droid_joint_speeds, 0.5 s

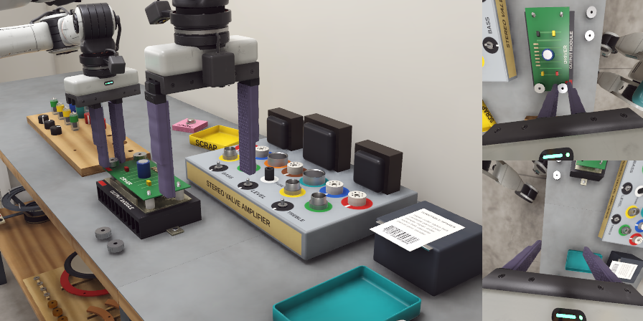R joints 126 29 -119 77 -58 89 -76, 524 -202 1016, 0 0 -100, 91 42 0, 108. L joints 88 48 -77 122 95 -100 -163, 372 180 908, 0 0 -100, -84 -54 0, 23. Torso joints 289. Camera 467 -850 1288, 14 92 -36, 99 -16 -3

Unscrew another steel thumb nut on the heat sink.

[0.00, 0.00, 0.01, 0.00, 0.00, 0.01, 0.00, 0.16, 0.08, 0.00, -0.08, 0.00, 0.03, 0.04, 2.22, 1.00, -0.002]
